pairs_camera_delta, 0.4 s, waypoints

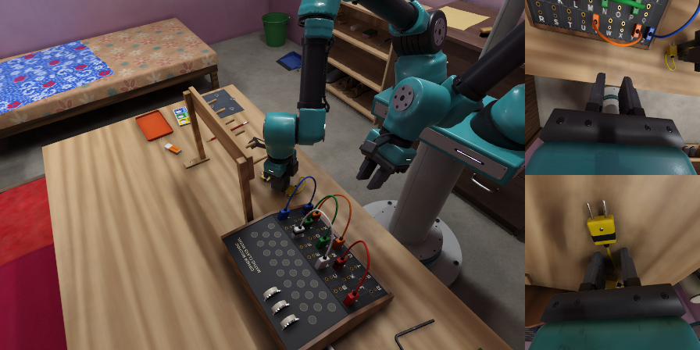R 53 21 933, 5 71 70, 53 -62 58, 26. L 240 9 719, -32 80 51, -50 -60 63, 24. Camera 689, -5 -71 -71

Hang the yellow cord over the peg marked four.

R: position x=+0 y=+0 z=+0 rotation rx=+0.1 ry=+0.0 rz=+0.0 grip=-26 | L: position x=+0 y=+0 z=+0
